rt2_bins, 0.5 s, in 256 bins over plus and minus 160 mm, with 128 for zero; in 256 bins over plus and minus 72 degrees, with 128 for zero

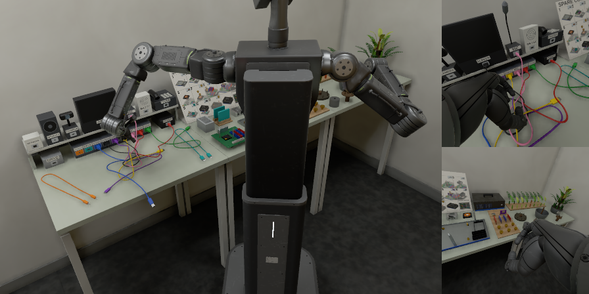R 418 -297 265, 5 50 -87, 100 -9 0, 8, tips 15 25 91, 15 55 92, 5 36 62, -8 34 56, -18 33 50. L 169 622 130, 30 -35 -89, -76 -65 0, 14, tips 14 -20 90, 14 -58 91, 5 -36 62, -9 -34 56, -18 -33 50. Base. Camera -1116 35 935, 83 13 -54, 12 -99 -5

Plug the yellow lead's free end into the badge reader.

0 131 126 126 128 128 128 229 128 128 128 128 128 128 128 128 128 128 128 128 128 128 128 131 126 129 128 128 128 209 128 128 128 128 128 128 128 128 128 128 128 128 128 128 128 199 55 130
